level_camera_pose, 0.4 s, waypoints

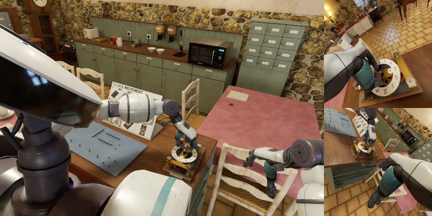R 385 587 511, 0 100 -1, -21 1 98, 119, tips 21 -14 152, 30 130 154, 6 130 155. L 154 728 815, -1 100 -1, -94 -1 33, 0, tips 24 -43 133, 27 -70 136, 9 -56 79. Base. Camera 837, 2 50 86, 100 -3 0
R596647378500600499479501598119t500500500i500500500m500500500 L538682454499600499406499533000t500500500i500500500m500500500 B500500500

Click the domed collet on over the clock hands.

L538681454499600500406499533000t500499500m500500501
